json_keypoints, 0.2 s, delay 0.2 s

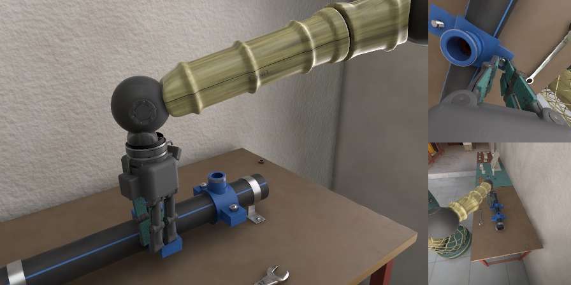R 716 35 96, -1 0 -100, -96 -29 1, 16. Camera 250 182 453, 80 -46 -37, -51 -86 -4
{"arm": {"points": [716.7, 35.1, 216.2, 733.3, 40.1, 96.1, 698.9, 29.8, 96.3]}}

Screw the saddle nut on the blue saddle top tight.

{"arm": {"points": [721.0, 36.3, 216.0, 734.9, 37.2, 95.9, 705.9, 35.6, 96.0]}}
